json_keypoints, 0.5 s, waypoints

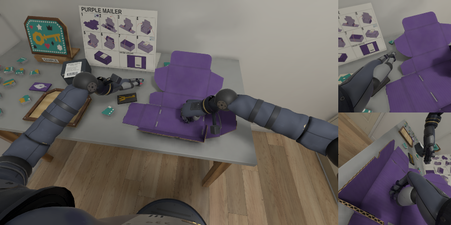R 508 0 18, 18 0 -98, 4 100 1, 0, tips 14 44 123, 22 47 124, 7 48 124, -10 43 56, -22 42 51. L 538 246 79, -1 -45 -89, -100 1 0, 29, tips 59 -102 74, 27 -143 98, 4 -149 107, -17 -143 100, -41 -117 91. Base. Camera 120 14 602, 58 11 -81, 19 -98 0
{"right": {"points": [486.3, -0.2, 135.7, 507.4, -9.7, 17.5, 508.3, 10.3, 17.7], "thumb": [14.4, 43.6, 123.1], "index": [22.0, 47.5, 124.0], "middle": [6.7, 47.6, 123.8], "ring": [-10.4, 43.3, 55.9], "little": [-22.2, 41.9, 51.1]}, "left": {"points": [538.6, 299.8, 185.9, 513.1, 245.7, 79.0, 562.3, 245.3, 78.8], "thumb": [59.0, -101.6, 73.7], "index": [26.9, -142.6, 98.4], "middle": [4.2, -149.1, 106.8], "ring": [-17.4, -142.7, 100.0], "little": [-41.4, -117.3, 90.5]}, "base": [0.0, 0.0, 0.000]}

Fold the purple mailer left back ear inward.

{"right": {"points": [485.5, -2.7, 125.0, 505.8, -13.7, 6.8, 506.6, 6.3, 6.8], "thumb": [18.6, 71.0, 103.6], "index": [20.9, 38.0, 117.8], "middle": [3.2, 37.5, 116.6], "ring": [-10.7, 43.7, 55.5], "little": [-21.9, 41.9, 51.1]}, "left": {"points": [539.9, 299.5, 185.2, 528.8, 245.4, 78.2, 548.8, 245.2, 78.1], "thumb": [23.9, -45.7, 82.1], "index": [17.0, -49.1, 124.9], "middle": [6.3, -43.2, 78.5], "ring": [-10.2, -39.7, 71.0], "little": [-22.6, -38.8, 60.8]}, "base": [-0.1, 0.0, 0.000]}
